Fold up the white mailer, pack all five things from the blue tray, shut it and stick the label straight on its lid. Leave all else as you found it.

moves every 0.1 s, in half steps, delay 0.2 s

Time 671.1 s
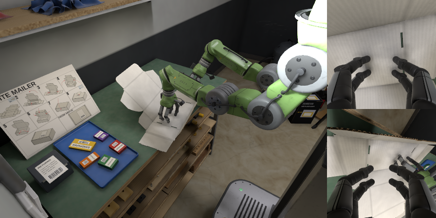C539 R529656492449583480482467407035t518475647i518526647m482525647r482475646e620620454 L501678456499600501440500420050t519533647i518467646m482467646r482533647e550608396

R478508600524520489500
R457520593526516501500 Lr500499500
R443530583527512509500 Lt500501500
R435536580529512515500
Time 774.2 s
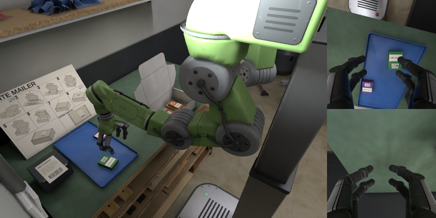C539 R539652546467591524441500420035t518474647i518525646m482525646r482475646e577613458 L440660390501600501457501410072t518544646i518456646m482456646r482544646e508606356

L498498494
hold
hold
hold
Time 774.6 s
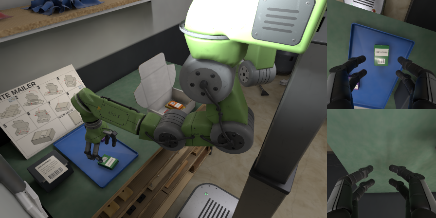C539 R539652546467591524441500420035t518474647i518525646m482525646r482475646e577613458 L432661383500600500460500408072t518544646i518456646m482456646r482544646e504607356

Re499488498 L502538499e502506499
L503574498500502500500
L505580496
L503560498t500497500i500503500m500503500r500497500
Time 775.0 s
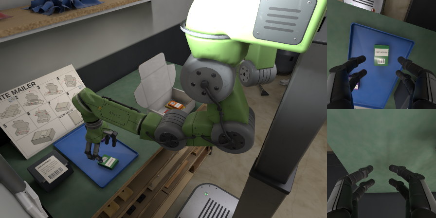C539 R539652546467591524440500420035t518474647i518525646m482525646r482475646e577612458 L432663383500600500460500408072t518544646i518456646m482456646r482544646e504607356

L502534499t500498500
L502520499t500493500i500510500m500510500r500490500
L502512499t500497500i500503500m500503500r500497500
L500508497t500494500i500508500m500508500r500492500
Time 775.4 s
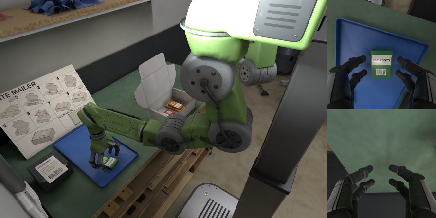C539 R539652546467591524441500420035t518474647i518525646m482525646r482475646e577612458 L433676383500600500459500409068t518542646i518458646m482458646r482542646e505612356

L500504497t500500501i500499500m500498500r500501500
Lt500501500i500498500m500498500r500502500
Lt500502500
Lt500497500i500503500m500503500r500497500
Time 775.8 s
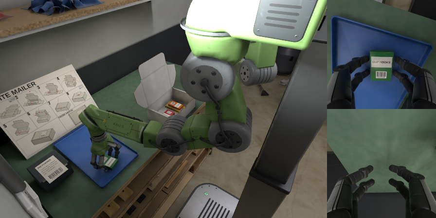C539 R539652546467591524441500420035t518474647i518525646m482525646r482475646e577612458 L433678383500600500459500409056t518537647i518464647m482464646r482536647e505612356

Lt500495500i500505500m500505500r500495500
Lt500495500
Lt500495500i500505500m500505500r500495500
Lt500495500i500505500m500505500r500495500
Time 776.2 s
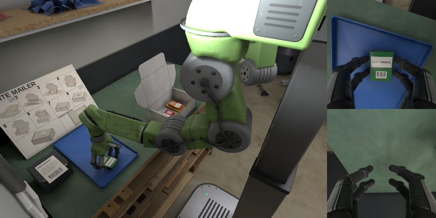C539 R539652546467591524441500420035t518474647i518525646m482525646r482475646e577612458 L433678383500600500459500409056t518536647i518464647m482464646r482536647e505612356

Lt500495500i500505500m500505500r500495500
Lt500499500i500501500m500501500r500499500
Lt500494498i500509498m500509498r500492498
Lt500488497i500517496m500517496r500484496
Lt500485496i500522494m500521494r500479494
L502492499
L502456499i500520494
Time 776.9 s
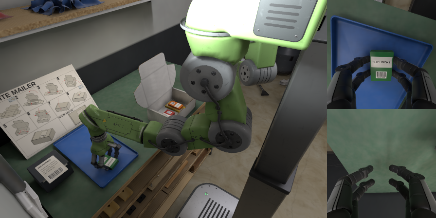C539 R539652546467591524441500420035t518474647i518525646m482525646r482475646e577612458 L433678383500600500459500409045t518531646i518469647m482469646r482531646e505612356

L502422499
L500434497
hold
hold
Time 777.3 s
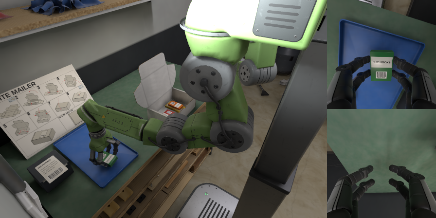C539 R539652546467591524441500420035t518474647i518525646m482525646r482475646e577612458 L433670383499600500459500409044t518530646i518470646m482470646r482530646e506610355

hold
L512460509507500512500
L528428521510502523500
L555434543506506518500
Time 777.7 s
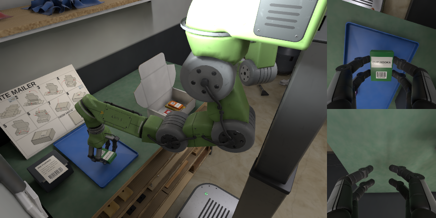C539 R539652546467591524441500420035t518474647i518525646m482525646r482475646e577612458 L433667383500600500459500409044t518530646i518470646m482470646r482530646e505608356

L575468563501510504500
L588486579499512496500
L499502498500500500500
L497500500502500499500
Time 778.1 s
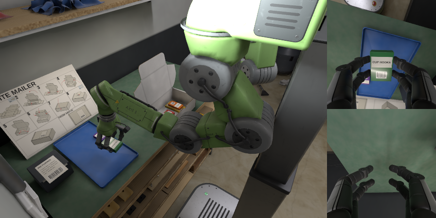C539 R540652546467591524441500420035t518474647i518525646m482525646r482475646e577612457 L441656390488599504457499410044t518530646i518470646m482470646r482530646e516606353

R497500500
hold
R503498498
L504498499
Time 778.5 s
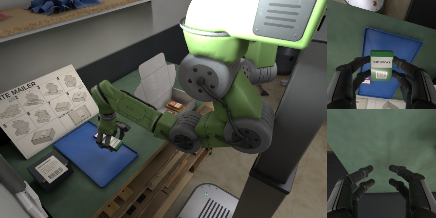C539 R539652546467591524441500420035t518474647i518525646m482525646r482475646e577612458 L440656390489599504457499410044t518530646i518470646m482470646r482530646e516606353

R502498499 L502498499
hold
R499500498
hold
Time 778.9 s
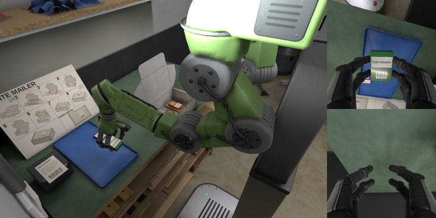C539 R539652546467591524441500420035t518474647i518525646m482525646r482475646e577612458 L441656390489599505457499410044t518530646i518470646m482470646r482530646e516606353

hold
Re500498500 L477498510e475510514
Re500496500 L454498522e449512526
L440496530
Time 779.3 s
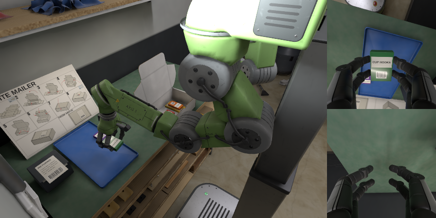C539 R539652546467591524441500420035t518474647i518525646m482525646r482475646e577612458 L441656391489599505457499410044t518530646i518470646m482470646r482530646e516606353

L445496529
L466496518
L489496506
hold
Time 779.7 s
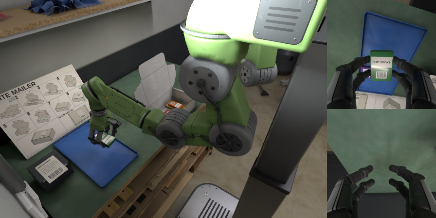C539 R539652546467591524441500420035t518474647i518525646m482525646r482475646e577611458 L430656396489599504457499410044t518530646i518470646m482470646r482530646e504607359

hold
hold
hold
L541500524496508495500
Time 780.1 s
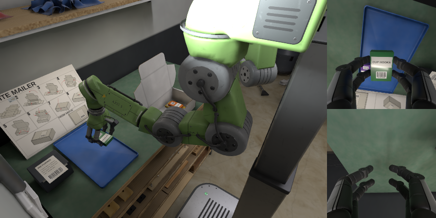C539 R539652546467591524441500420035t518474647i518525646m482525646r482475646e577611457 L429655397489599504457499410044t518530646i518470646m482470646r482530646e503607359

L583496550494516489500
L607494562493518488500
L607494559494516489500
L607494559497514490500
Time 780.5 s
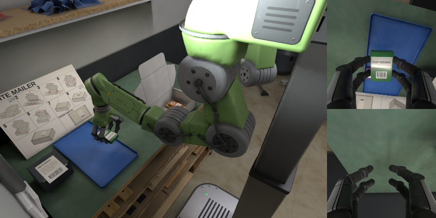C539 R539652546467591524441500420035t518474647i518525646m482525646r482475646e577611458 L436655402492600503452499412044t518530646i518470646m482470646r482530646e506606360

L607494559498510491500
L607496559500506493500
L605496559500504497500
L599494565
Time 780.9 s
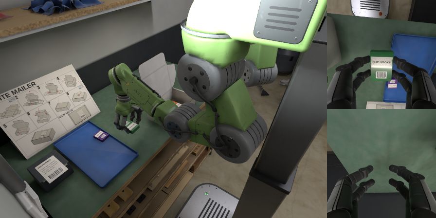C539 R539652546467591524441500420035t518474647i518525646m482525646r482475646e577611458 L459654415498600500444499417044t518530646i518470646m482470646r482530646e513603360

L593494573503500500500
L582496586504500502500
L574496594504500502500
L569496601505500504500
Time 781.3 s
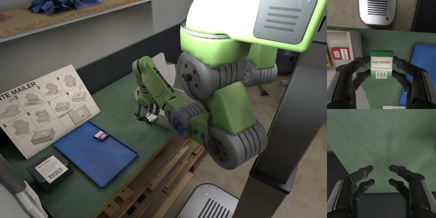C539 R539652546467591524441500420035t518474647i518525646m482525646r482475646e577611458 L479653428498600500442499418044t518530646i518470646m482470646r482530646e517602361

L563498600505500504500
L554510592
L542530576
L522564546499500496500
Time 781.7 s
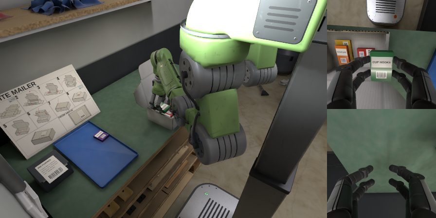C539 R539652546467591524440500420035t518474647i518525646m482525646r482475646e577611457 L493653449495600502442499418044t518530646i518470646m482470646r482530646e517600374

L503590520497500490500
L495584504
L496558498t500489497i500515496m500515496r500485496
L499526498t500496499i500505499m500505499r500495499
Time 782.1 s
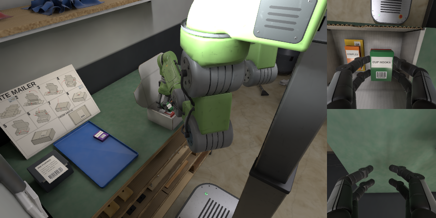C539 R539652547467591524440500420035t518474647i518525646m482525646r482475646e577611457 L499665460498600500442499418044t518530646i518470646m482470646r482530646e516603384

L500508497t500501500i500499500m500499500r500501500
Lt500501500i500499500m500499500r500501500
L500498497500500500500t500502500i500499500m500499500r500502500
Lt500502500i500498500m500498500r500502500
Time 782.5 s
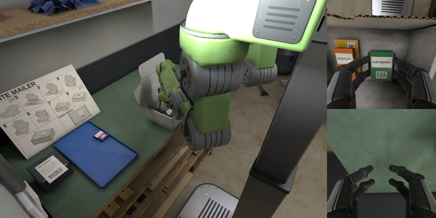C539 R539652546467591524441500420035t518474647i518525646m482525646r482475646e577611457 L498673460500600500442500418047t518531646i518469646m482469646r482531646e516606385

Lt500504500i500496500m500496500r500504500
Lt500503500i500497500m500497500r500503500
hold
Li500499500
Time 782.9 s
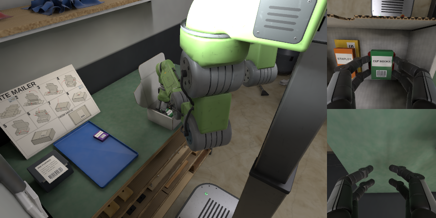C539 R539652546467591524441500420035t518474647i518525646m482525646r482475646e577611457 L498673460500600500442500418052t518534647i518466646m482466646r482534646e516606385

L500490497
L504448495504500505500
L504404489506500508500t500503500i500497500m500497500r500503500
L495396471505500506500t500508500i500491500m500491500r500509500
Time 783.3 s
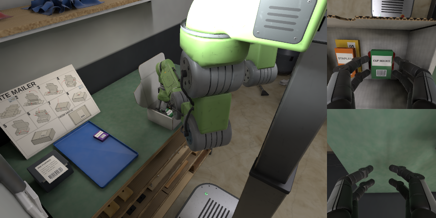C539 R539652546467591524441500420035t518474647i518525646m482525646r482475646e577611457 L498672460499600500442500418055t518536646i518465646m482465646r482536646e516605385

L479420446502500503500t500513500i500486500m500486500r500514500
L457458417499500498500t500511500i500488500m500488500
L439486396495500496500t500507500
L430500387494500495500r500503500
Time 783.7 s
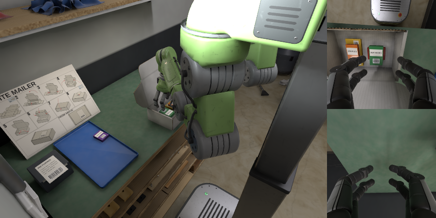C539 R539652546467591524441500420035t518474647i518525646m482525646r482475646e577611457 L496653453495600504442501418075t518546647i518454647m482455646r482546646e517600377

L426502388494500495500
L418504399
L410504410496498498500
L396506423496494498500
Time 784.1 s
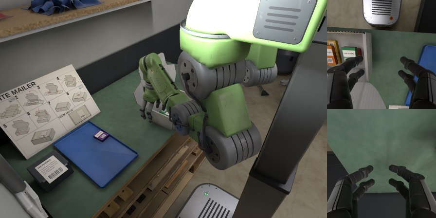C539 R539652546467591524441500420035t518474647i518525646m482525646r482475646e577611458 L481653431499600502442501418084t518550647i518450646m482450646r482550646e517601363

L390506438496486501500
L393506458495470506500
L403508475496454511500
L418506492498444514500
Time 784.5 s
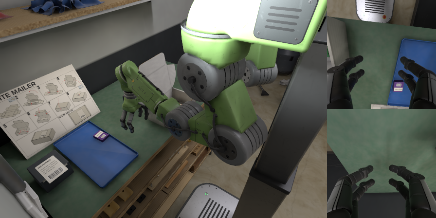C539 R539652546467591524441500420035t518474647i518525646m482525646r482475646e577611458 L460654417500600500448500415084t518550647i518450646m482450646r482550646e513602361

L430506500496438515500
L436506508498432517500
L435508514496424518500
L432508516496420518500
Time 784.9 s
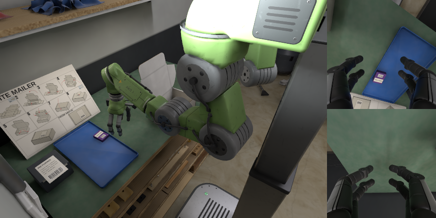C539 R539652546467591524441500420035t518474647i518525646m482525646r482475646e577611457 L443656416493600495486494401084t518550647i518450646m482450646r482550646e505602366

L430506517497418520500
L433506518497418520500
L433508518497418520500
L433508518497418520500
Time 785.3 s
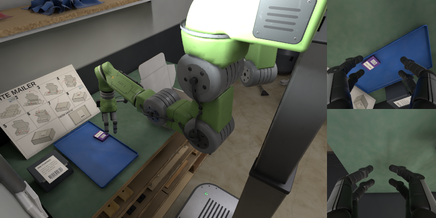C539 R539652546467591524441500420035t518474647i518525646m482525646r482475646e577611457 L429658419486598486542493410084t518550647i518450646m482450646r482550646e496599374

L436506515497422520500
L460502510500450513500
L485498504500480507500
L500498497
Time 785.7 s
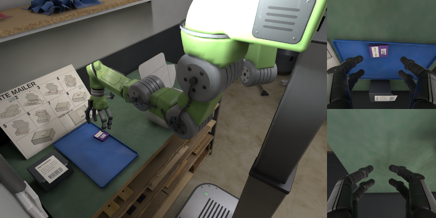C539 R539652546467591524441500420035t518474647i518525646m482525646r482475646e577611457 L416659423485596475584499445084t518550647i518450646m482450646r482550646e484593385

L502498496501500502500
hold
Re498488501 L499506496i500499500m500499500
L490538483
